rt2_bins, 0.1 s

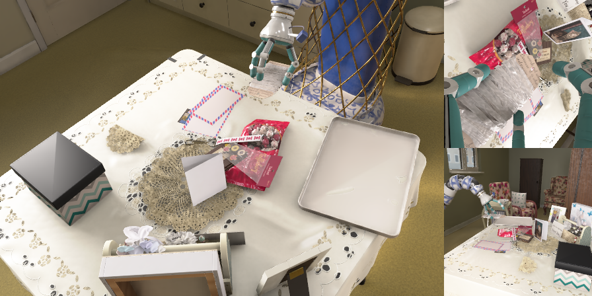R 716 361 166, 57 27 -78, 73 -61 32, 95, tips 0 -51 148, 51 30 147, -48 29 147. Camera 1304 1035 870, -35 -58 -74, -79 60 -9

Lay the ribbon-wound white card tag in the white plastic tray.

0 126 146 131 129 126 134 111 128 128 128 128 128 128 128 128 128
